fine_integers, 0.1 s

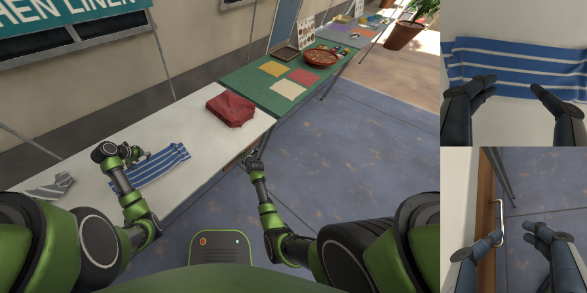R 610 -203 758, 47 -32 -82, -71 -68 -15, 32, tips 0 -26 146, 12 23 147, -12 24 147. L 500 439 900, 15 14 -98, 62 -78 -1, 55, tips 0 37 146, 12 -35 147, -12 -35 146. Base. Head 0 55. Camera 105 1 1620, 57 0 -82, 0 -100 0
60952,-20270,75818,26468,-11994,8979,3239,0,-2625,14558,1152,2290,14683,-1152,2357,14693,50011,43898,89982,-28794,-10006,-2852,5470,0,3664,14560,1152,-3494,14658,-1151,-3537,14643,0,0,0,-1,9596

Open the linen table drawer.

60725,-21314,75551,27822,-13040,9307,3029,0,-2463,14559,1151,2342,14693,-1151,2346,14698,50024,43899,89937,-28791,-10003,-2849,5503,0,3621,14563,1152,-3529,14662,-1151,-3595,14645,-30,-23,-6,-7,9569
